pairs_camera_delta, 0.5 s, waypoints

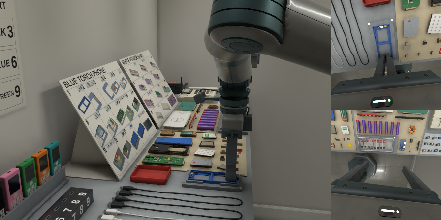R 357 -188 1389, 1 97 25, 31 -25 92, 128. L 167 164 890, 1 97 25, 21 -25 94, 8. Base. Camera 412, -1 -97 -26

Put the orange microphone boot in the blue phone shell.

R: position x=+0 y=+0 z=+0 | L: position x=+0 y=+0 z=+0 grip=+3 | base forward=+0 left=+0 turn_left=+0.0
